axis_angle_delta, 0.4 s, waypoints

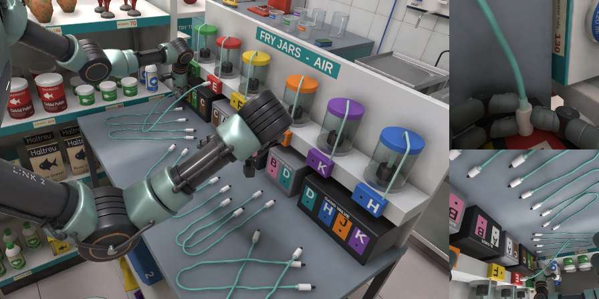R 556 -41 1070, 9 66 -75, -99 14 0, 126, tips 0 -75 146, 12 74 147, -12 74 147. L 579 598 887, 5 41 -91, -9 91 41, 7, tips 0 13 128, 12 -11 130, -12 -11 130. Base. Camera 295 -604 1516, 32 74 -59, 94 -34 7

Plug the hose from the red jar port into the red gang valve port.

right position: 0.0 0.1 0.0; index: 0.0 0.0 0.0; middle: 0.0 0.0 0.0
left position: 0.0 0.0 -0.2; rotation: -0.36 0.92 0.16 0.2; gripper: 2.5; thumb: 0.0 0.9 0.2; index: 0.0 -1.0 0.1; middle: 0.0 -1.0 0.1
base: 0.0 0.0 0.0
